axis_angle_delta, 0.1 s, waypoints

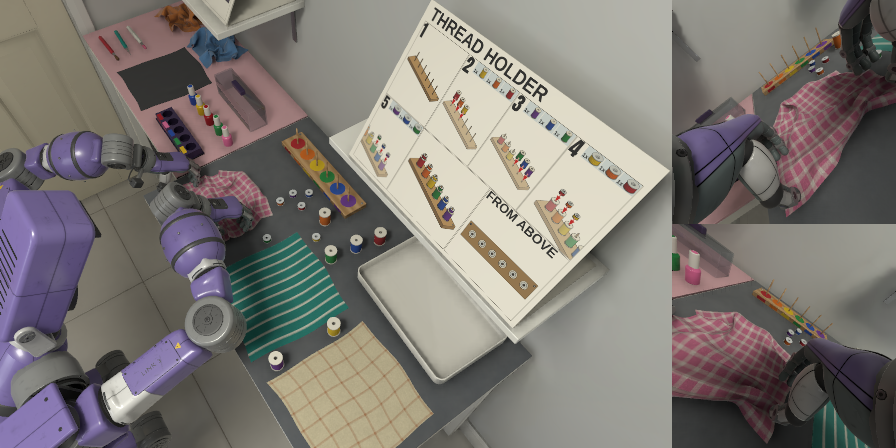R 615 69 34, 2 0 -100, 100 -10 2, 37, tips 15 21 125, 21 73 125, 4 73 125, -13 73 122. L 590 269 15, 2 0 -100, -100 9 -2, 49, tips 15 -13 124, 21 -77 125, 4 -77 125, -12 -77 121. Base. Camera 376 -646 1081, 35 44 -83, 78 -63 0

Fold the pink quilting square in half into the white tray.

right position: 0.2 0.0 0.1; rotation: 0.00 0.00 1.00 1.8; gripper: 5.0; thumb: 0.0 -0.6 0.0; index: 0.0 0.6 0.0; middle: 0.0 0.6 0.0; ring: 0.0 0.6 0.0
left position: -0.6 0.1 -0.2; rotation: 0.14 -0.98 -0.11 0.2; gripper: 6.9; thumb: 0.1 1.4 -0.1; index: 0.0 -0.7 0.0; middle: 0.0 -0.6 0.0; ring: 0.0 -0.7 0.0
base: 0.0 0.0 0.0
